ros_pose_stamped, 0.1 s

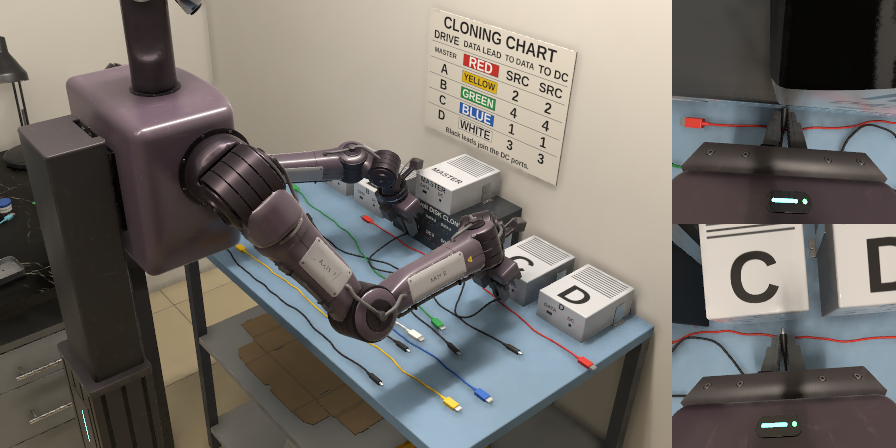R 656 -254 37, 42 -1 -91, 0 -100 1, 10. L 676 57 39, 42 0 -91, 0 -100 0, 9. Base. Camera -398 -1091 995, 51 69 -52, 80 -60 -1
right_pose: {position: {x: 0.6558, y: -0.2538, z: 0.0374}, orientation: {x: 0.976, y: 0.000, z: 0.216, w: 0.003}}
right_gripper: {position: 0.0095}
left_pose: {position: {x: 0.6763, y: 0.0575, z: 0.0392}, orientation: {x: -0.977, y: 0.000, z: -0.214, w: 0.000}}
left_gripper: {position: 0.0091}
base: {forward: 0.0000, left: 0.0000, turn_left: 0.000}

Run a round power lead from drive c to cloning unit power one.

right_pose: {position: {x: 0.6553, y: -0.2537, z: 0.0376}, orientation: {x: 0.976, y: 0.000, z: 0.216, w: 0.002}}
right_gripper: {position: 0.0005}
left_pose: {position: {x: 0.6751, y: 0.0574, z: 0.0401}, orientation: {x: -0.977, y: 0.001, z: -0.214, w: 0.000}}
left_gripper: {position: 0.0002}
